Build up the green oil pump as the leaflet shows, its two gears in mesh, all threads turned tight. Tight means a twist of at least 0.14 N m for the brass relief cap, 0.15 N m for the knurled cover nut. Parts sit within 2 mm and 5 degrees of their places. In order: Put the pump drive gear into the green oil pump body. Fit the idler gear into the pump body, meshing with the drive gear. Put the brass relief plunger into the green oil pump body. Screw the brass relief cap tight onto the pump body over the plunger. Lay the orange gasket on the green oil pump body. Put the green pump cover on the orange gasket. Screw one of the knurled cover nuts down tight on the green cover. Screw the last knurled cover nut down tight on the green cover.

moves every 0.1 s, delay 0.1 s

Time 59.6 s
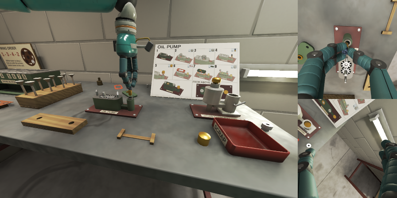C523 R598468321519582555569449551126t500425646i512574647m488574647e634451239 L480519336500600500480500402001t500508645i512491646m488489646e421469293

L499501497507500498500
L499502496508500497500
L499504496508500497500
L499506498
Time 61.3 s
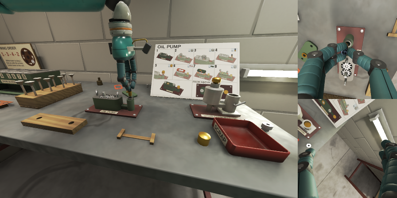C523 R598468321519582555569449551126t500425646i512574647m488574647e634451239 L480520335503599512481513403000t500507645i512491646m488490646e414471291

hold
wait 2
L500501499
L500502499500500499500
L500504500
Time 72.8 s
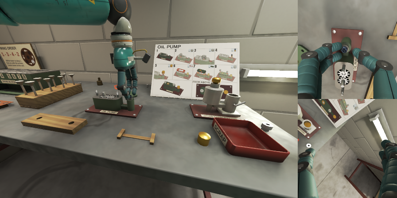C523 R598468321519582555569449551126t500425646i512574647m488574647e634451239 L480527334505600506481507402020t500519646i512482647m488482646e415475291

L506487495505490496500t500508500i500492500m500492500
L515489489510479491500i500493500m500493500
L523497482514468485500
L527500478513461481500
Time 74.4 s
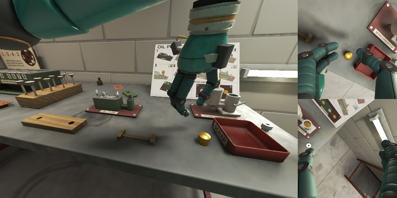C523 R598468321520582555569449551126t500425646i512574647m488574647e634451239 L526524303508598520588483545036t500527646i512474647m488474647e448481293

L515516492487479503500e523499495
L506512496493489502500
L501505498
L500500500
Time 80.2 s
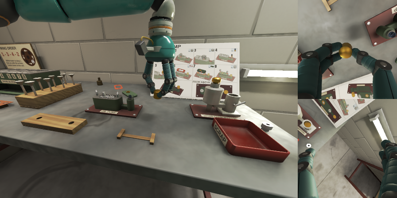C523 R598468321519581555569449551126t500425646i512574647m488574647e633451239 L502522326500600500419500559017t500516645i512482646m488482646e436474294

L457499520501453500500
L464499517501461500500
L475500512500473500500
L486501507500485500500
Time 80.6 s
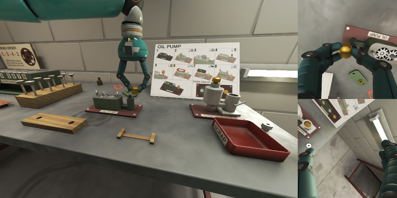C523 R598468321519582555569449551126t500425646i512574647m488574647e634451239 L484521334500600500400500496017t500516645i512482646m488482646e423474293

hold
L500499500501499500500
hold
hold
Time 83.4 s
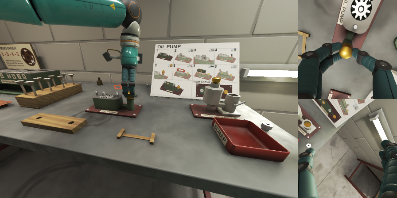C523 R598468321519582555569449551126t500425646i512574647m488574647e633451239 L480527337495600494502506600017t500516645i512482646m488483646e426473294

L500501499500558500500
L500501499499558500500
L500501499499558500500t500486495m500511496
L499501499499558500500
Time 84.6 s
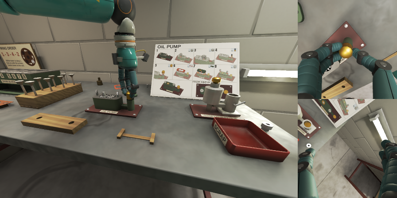C523 R598468321519582555569449551126t500425646i512574647m488574647e633451239 L480527335502600507546506412017t500516645i512482646m488483646e417469292

L498501501500558501500
L498501501500558501500
L498501501499558500500
L498501502499554500500
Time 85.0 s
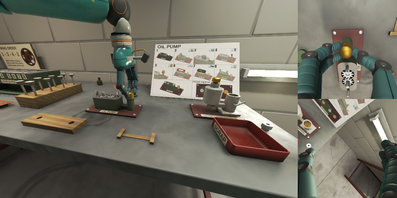C523 R598468321519582555569449551126t500425646i512574647m488574647e634451239 L480527335507600504462506408017t500516645i512482646m488483646e414468291

L499501501500534500500
L499501500500512500500
L499501500500502500500
hold
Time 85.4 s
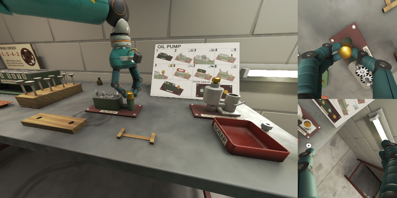C523 R598468321519582555569449551126t500425646i512574647m488574647e633451239 L479527336508600501428506431017t500516645i512482646m488482646e415468291

Lt500490496i500510496m500509497
L500501500500499500500t500497499i500503499m500503499
L500501500500498500500t500501500i500499500m500499500
L500501500500494500500t500502500i500498500m500498500
L500501500500486500500t500503500i500497500m500497500
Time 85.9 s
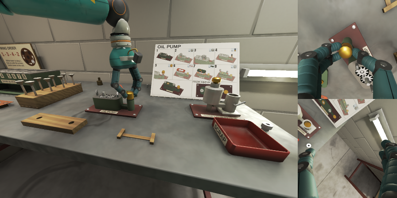C523 R598468321519582555569449551126t500425646i512574647m488574647e633451239 L479527336508600501429506430020t500517646i512480646m488481646e415468291

L501500500500468501500t500503500i500497500m500497500
L502499499500451502500
L502499499500444501500t500502500m500501500
L502500500500442501500t500503500i500501500m500501500
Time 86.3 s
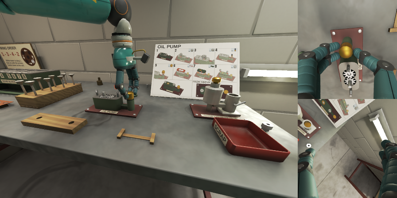C523 R598468321519582555569449551126t500425646i512574647m488574647e634451239 L480527335505600504477505403026t500521646i512477646m488478646e415468292

L502500501499441501500
L502500501499442500500m500499500
L501500501499442500500
L501500501499441500500
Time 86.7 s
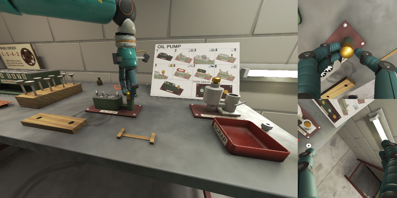C523 R598468321519582555569449551126t500425646i512574647m488574647e633451239 L480527336500600503560503420028t500523646i512478646m488479646e418468292

L500499501499441499500
L500500501499441499500
L500501501499441499500
L500500501500442499500
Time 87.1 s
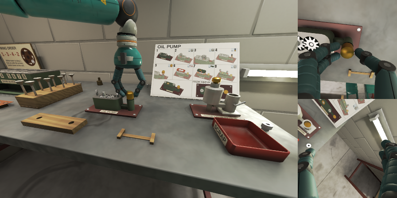C523 R598468321519581555569449551126t500425646i512574647m488574647e633451239 L480527336499600500600501497028t500523646i512478646m488478646e420469293

L500499501501442499500
L499500501501441500500
L499500500500441500500
L500500500500441500500
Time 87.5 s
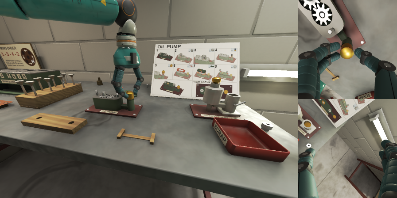C523 R598468321519582555569449551126t500425646i512574647m488574647e634451239 L480527337500600500566500575028t500523646i512478646m488478646e420470293

L500500501501441500500
L499501500501441500500
L499501500501442500500
L499500500501442500500e500507499
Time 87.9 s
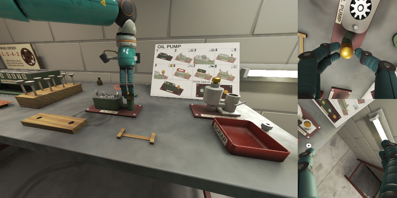C523 R598468321519582555569449551126t500425646i512574647m488574647e633451239 L480527337500600500483500599028t500523646i512478646m488478646e420471293

L500499499501442500500
L499500499500441500500
L499500499500441499500
L500500500501441500500
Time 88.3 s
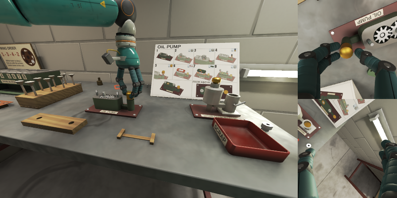C523 R598468321519582555569449551126t500425646i512574647m488574647e633451239 L480527336500600500413500549028t500523646i512478646m488478646e420474292

L500500500501441500500
L500500499501446500500
L500500499500466500500
L501500500500488500500
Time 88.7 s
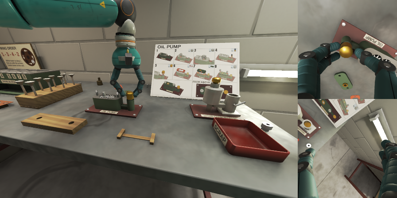C523 R598468321519582555569449551126t500425646i512574647m488574647e633451239 L479527336500600500404500471028t500523646i512478646m488478646e420476292

L500500500500498500500
hold
Lt500495500i500504500m500504500
Li500505500
Lt500495500m500504500
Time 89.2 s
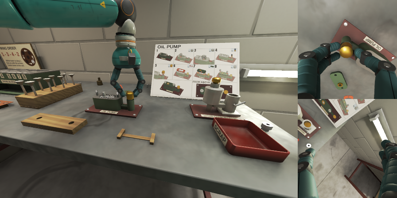C523 R598468321519582555569449551126t500425646i512574647m488574647e633451239 L480527336500600500406500466027t500522646i512479646m488479646e420476292

L500501500500501500500t500495500i500499500m500505500
L500501500500503500500t500499500i500499500
L500500500500508500500t500496498i500504499m500502499
L500500500500516500500t500491496i500508498m500506498
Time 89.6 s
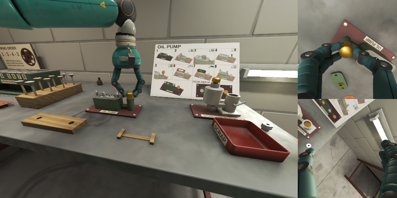C523 R598468321519582555569449551126t500425646i512574647m488574647e633451239 L480527336500600500405500468020t500518646i512480647m488482647e420476292

L500500500500534500500
L500500501499550500500t500490497i500508498m500507498
L500500501499557500500t500490496m500507497
L500500501499558500500t500489496i500508497m500508497
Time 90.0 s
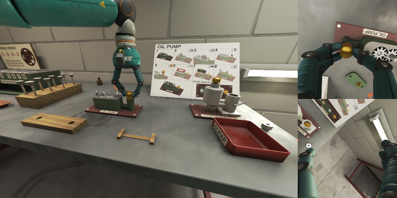C523 R598468321519582555569449551126t500425646i512574647m488574647e634451239 L480527336500600500401500516018t500517645i512482647m488483646e420475292

L500500500500558501500
L501500500500559501500i500509497
L500500500499559500500t500488495m500508497
L500500500499558500500t500487495i500510497m500509497
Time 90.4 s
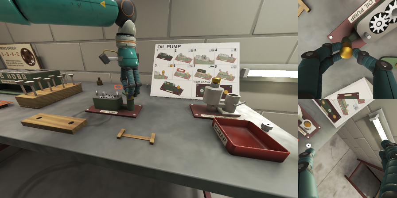C523 R598468321519582555569449551126t500425646i512574647m488574647e633451239 L480527337500600500450500586018t500517645i512482646m488483646e420473292

L500500500499559500500t500486494i500511496m500510496
L500500500499559500500
L500500499500558500500
L499499499500558500500
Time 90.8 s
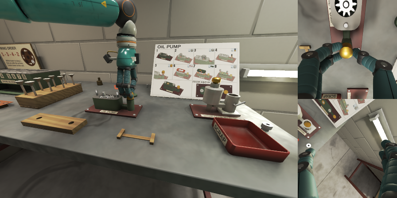C523 R598468321519582555569449551126t500425646i512574647m488574647e633451239 L480528337501600499535501594017t500517645i512482646m488483646e420472293

L499499499500559501500
L499500500500558501500
L499500500499558500500
L498499500499559500500
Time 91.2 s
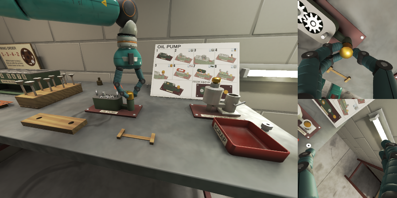C523 R598468321519582555569449551126t500425646i512574647m488574647e633451239 L481528336500600500595500532017t500517645i512483646m488483646e420470293

L498499500499559500500
L498500500500558500500
L498499500500558500500
L498499500500559501500
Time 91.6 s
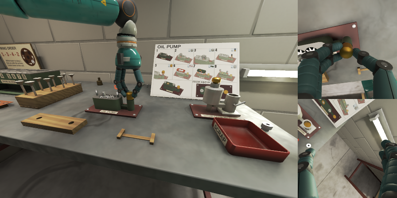C523 R598468321519582555569449551126t500425646i512574647m488574647e633451239 L480528336500600500585500447017t500517645i512483646m488483646e420469293

L498500501500559501500
L498500501499558500500
L498499501499558500500
L499499501500558500500
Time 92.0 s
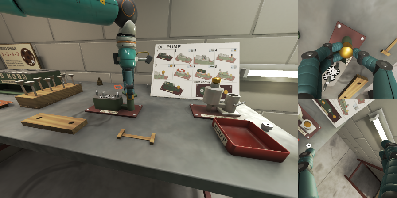C523 R598468321519581555569449551126t500425646i512574647m488574647e633451239 L480528336500600500513500401017t500517645i512483646m488483646e420469293

L499500501500559500500
L499499501499555500500
L499499501499535500500
hold
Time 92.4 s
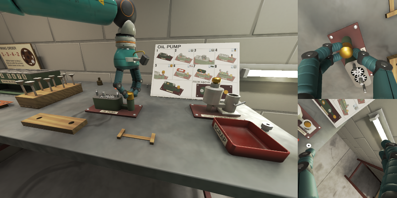C523 R598468321519582555569449551126t500425646i512574647m488574647e634451239 L480528336500600500433500426017t500517645i512483646m488483646e419468293

hold
hold
Lt500493498i500505499m500505499
L500500500501499500500t500501500i500501500m500501500
L500500500501494500500t500501500i500499500m500499500
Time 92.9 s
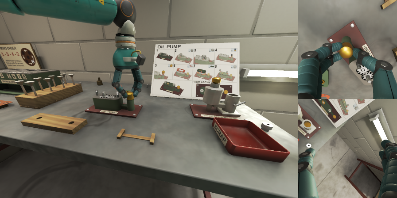C523 R598468321519582555569449551126t500425646i512574647m488574647e633451239 L480528336500600500426500433018t500518645i512482646m488483646e419468293

L500500500500487500500t500502500i500497500m500497500
L500500500500469500500t500502500
L501500499500451500500
L501500499500443500500
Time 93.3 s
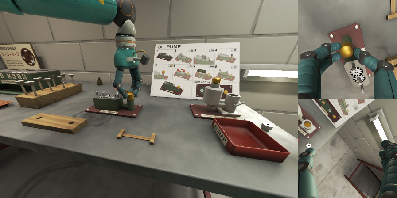C523 R598468321519582555569449551126t500425646i512574647m488574647e634451239 L480528336500600501453501412024t500521646i512479647m488480646e419468293

L501500500501442500500t500501500
L501500500501441500500t500502500m500499500
L501500500501441500500
L500500500501441500500i500499500m500499500
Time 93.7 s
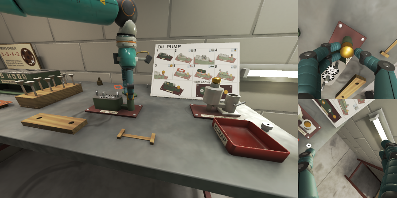C523 R598468321519582555569449551126t500425646i512574647m488574647e634451239 L480528336500600500539500408026t500522646i512479647m488480646e420469293

L501500500501441499500m500499500
L501500501501442499500
L500500501500442500500
L500500501500441500500
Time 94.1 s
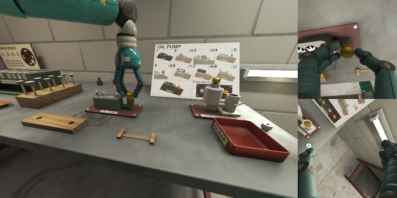C523 R598468321519582555569449551126t500425646i512574647m488574647e634451239 L480528336500600500596500472027t500523646i512478647m488479646e420469293

L500500501501441500500
L500500501501441500500
L500500500501441500500
L499500500501441500500
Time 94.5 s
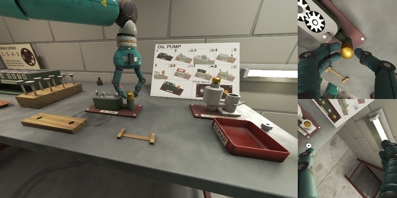C523 R598468321519582555569449551126t500425646i512574647m488574647e634451239 L480528336500600500582500557028t500523646i512478647m488479646e420470293

L499500500501441500500
L499500501500442500500
L500500500500442499500
L500500500501441500500
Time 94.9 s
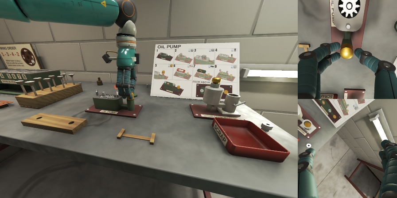C523 R598468321519582555569449551126t500425646i512574647m488574647e634451239 L480528337500600499508501600028t500523646i512478647m488479646e420471293

L499500500501440500500
L499500500501441500500
L499500500501441500500
L500500499501441500500
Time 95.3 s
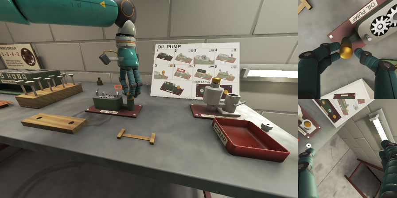C523 R598468321519582555569449551126t500425646i512574647m488574647e633451239 L480528337500600500427500568028t500523646i512478647m488479646e420473292

L500500499500442500500
L500500499500441499500
L500500499501445499500
L500500499501466500500
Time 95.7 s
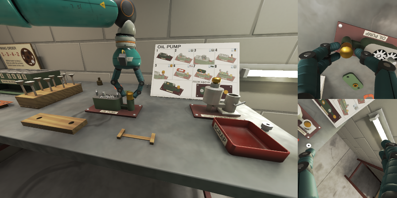C523 R598468321519582555569449551126t500425646i512574647m488574647e633451239 L480528336500600500401500487028t500523646i512478647m488479646e420475292

L500500500500488500500
hold
hold
Lt500495500i500504500m500503500
Li500505500m500504500
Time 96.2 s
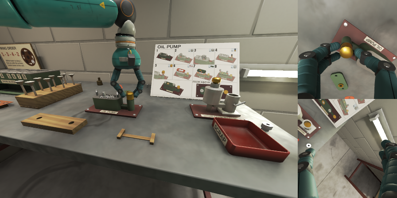C523 R598468321519582555569449551126t500425646i512574647m488574647e633451239 L480528336500600500405500468028t500523646i512478647m488478646e420475292

L500500500500501500500t500495500i500505500m500504500
L500500500500503500500i500505500m500504500
L500500500500508500500t500497499i500502499m500501500
L500500500500516500500t500491496i500506497m500505498
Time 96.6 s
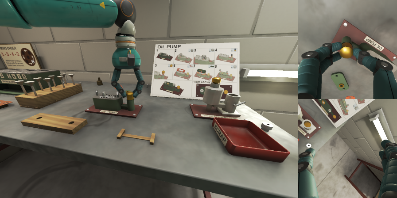C523 R598468321519582555569449551126t500425646i512574647m488574647e633451239 L480528336500600500405501470020t500519646i512482647m488482647e420475292

L499500501500533501500t500486494i500510496m500509497
L500500501500550501500t500485494i500512496m500510496
L500499501499557500500m500510496
L500499501499558500500
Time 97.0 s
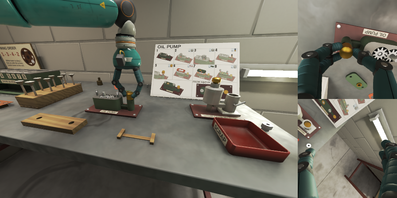C523 R598468321519582555569449551126t500425646i512574647m488574647e634451239 L480528336500600501401500517018t500517645i512483646m488483646e420474292

L500499501499559500500
L500499500500559500500
L501499500500558500500
L501499500499558501500
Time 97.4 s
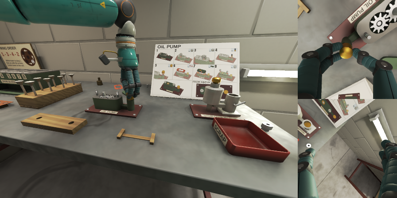C523 R598468321519582555569449551126t500425646i512574647m488574647e633451239 L480528337501600500451500587017t500517645i512483646m488483646e420473292

L500499500499559501500
L500499499500558500500
L500499499500558500500
L500499499499558500500
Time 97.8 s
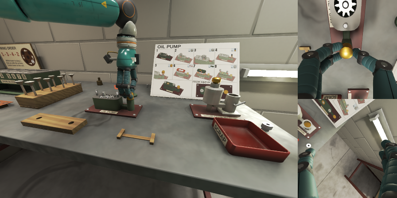C523 R598468321519582555569449551126t500425646i512574647m488574647e633451239 L480528337500600500536500593017t500517645i512483646m488483646e420471293

L500499499499559500500
L499499499500559500500
L499499499500558500500
L499499499499559501500
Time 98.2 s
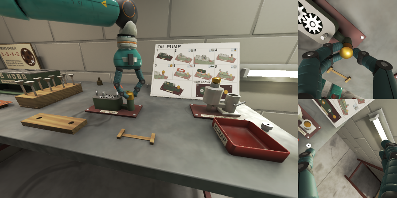C523 R598468321519582555569449551126t500425646i512574647m488574647e633451239 L481528336500600500595500532017t500517645i512483646m488483646e420470293

L499499499499559501500
L498499499499558500500
L498499500499559500500
L498499500500559500500
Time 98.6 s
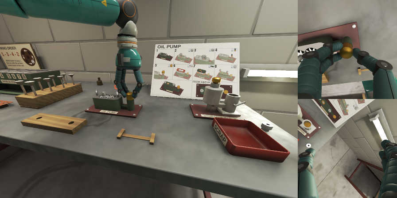C523 R598468321519582555569449551126t500425646i512574647m488574647e633451239 L481528336500600500584500446017t500517645i512483646m488483646e420469293

L498499500500558500500
L498499500499558500500
L498499500499559500500
L498499500500559500500
